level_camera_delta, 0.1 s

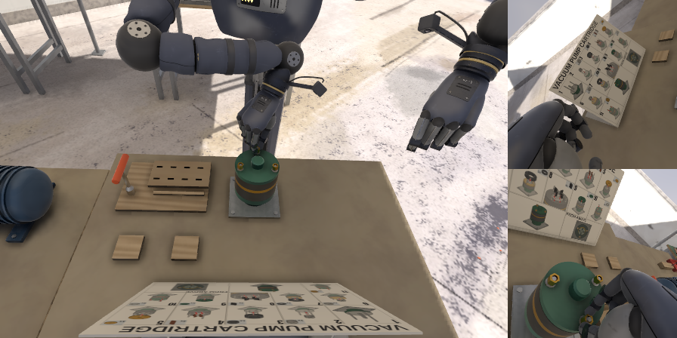R 40 493 510, -2 100 -3, -61 -3 -79, 1, tips 16 36 124, 17 58 125, 7 45 63, -10 42 56, -22 42 51. L 325 340 381, -1 100 -1, 62 1 78, 15, tips 17 -26 106, 17 -68 108, 7 -44 74, -10 -40 66, -21 -39 59. Base. Camera 1490, 5 75 66, 100 -6 0

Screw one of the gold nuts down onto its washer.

R501500500500483500501t500499500i500502500r500500500l500500500 L500500500500500500501t500501501i500500500m500500500r500501500l500500500 B500500500
